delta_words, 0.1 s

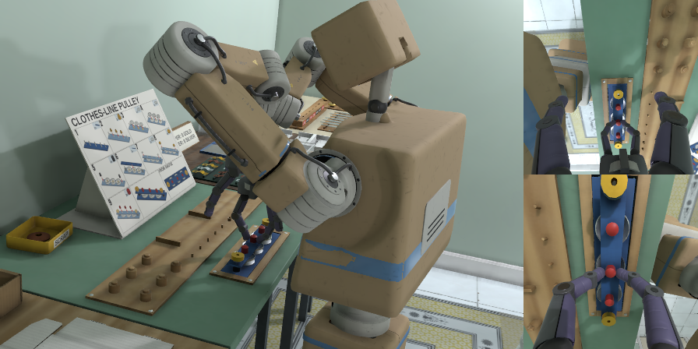R 36 589 1299, 0 100 0, 95 0 -32, 15, tips 0 -17 146, 0 15 147. L 9 485 1152, 0 100 0, -95 0 30, 126, tips 0 75 146, 0 -74 147. Base. Camera 635, 3 32 95, 100 -9 0

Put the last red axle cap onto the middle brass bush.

R up 6 away 1 open 10t500496500i500506500 L right 0t500499500i500500500 B500500500
